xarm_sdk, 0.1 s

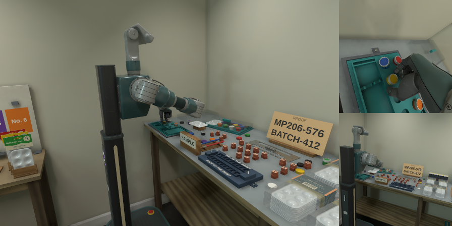R 341 283 32, 0 0 -100, 77 64 0, 25, tips 15 20 125, 15 75 126, 7 44 71, -10 40 63, -21 39 57. Base. Camera -270 -1091 488, 42 87 -25, 90 -44 -4
arm.set_servo_cartesian([340.9, 283.4, 32.0, -179.8, 0.1, 130.0])
arm.set_gripper_position(219)
arm.move_thumb(15.4, 19.7, 124.6)
arm.move_index(15.2, 75.0, 125.9)
arm.move_middle(6.6, 43.7, 70.5)
arm.move_ring(-10.1, 40.1, 62.8)
arm.move_little(-21.4, 39.5, 56.7)
base.move(0.0, 0.0, 0.0)

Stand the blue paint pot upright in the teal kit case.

arm.set_servo_cartesian([340.9, 283.6, 32.1, -179.8, 0.1, 130.0])
arm.set_gripper_position(227)
arm.move_thumb(15.5, 18.2, 124.7)
arm.move_index(15.2, 75.7, 125.2)
arm.move_middle(6.3, 43.7, 73.8)
arm.move_ring(-10.1, 39.9, 64.5)
arm.move_little(-21.3, 39.3, 59.2)
base.move(-0.1, 0.2, 0.0)
